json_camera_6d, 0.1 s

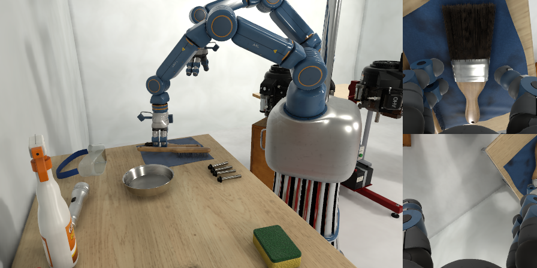R -8 -285 1268, 2 94 35, -43 32 -84, 115, tips 0 -72 116, 15 70 117, -15 70 117. L -152 22 1129, 2 94 35, 5 -35 94, 59, tips 0 42 115, 15 -40 117, -15 -40 117. Camera 450, -2 -94 -35
{"right": {"position": [-0.008, -0.285, 1.268], "rotation": [0.903, 0.131, -0.409, -0.429, 0.325, -0.843], "gripper": 0.115, "thumb": [0.000, -0.072, 0.116], "index": [0.015, 0.070, 0.117], "middle": [-0.015, 0.070, 0.117]}, "left": {"position": [-0.152, 0.022, 1.129], "rotation": [-0.999, 0.005, 0.051, 0.047, -0.350, 0.936], "gripper": 0.059, "thumb": [0.000, 0.042, 0.115], "index": [0.015, -0.040, 0.117], "middle": [-0.015, -0.040, 0.117]}}

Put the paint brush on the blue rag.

{"right": {"position": [-0.008, -0.285, 1.268], "rotation": [0.903, 0.132, -0.409, -0.429, 0.324, -0.843], "gripper": 0.115, "thumb": [0.000, -0.072, 0.116], "index": [0.015, 0.070, 0.117], "middle": [-0.015, 0.070, 0.117]}, "left": {"position": [-0.152, -0.019, 1.114], "rotation": [-0.999, 0.005, 0.051, 0.046, -0.350, 0.936], "gripper": 0.060, "thumb": [0.000, 0.042, 0.115], "index": [0.015, -0.040, 0.117], "middle": [-0.015, -0.041, 0.117]}}
